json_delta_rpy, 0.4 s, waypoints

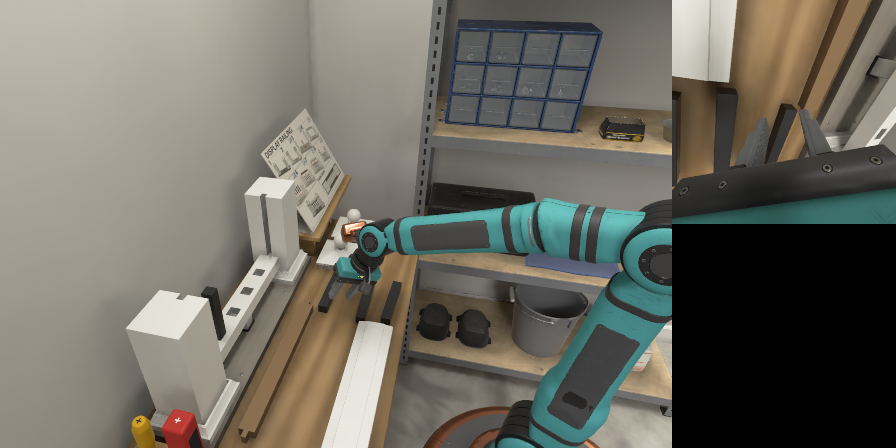R 536 240 835, 32 31 -89, 19 90 38, 39. Base. Camera -238 686 1637, 73 -41 -54, -50 -87 -1

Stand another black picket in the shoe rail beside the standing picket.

{"arm": {"position": {"x": 3.6, "y": -59.3, "z": -4.9}, "rotation": {"roll": -7.2, "pitch": 23.2, "yaw": -18.8}}}
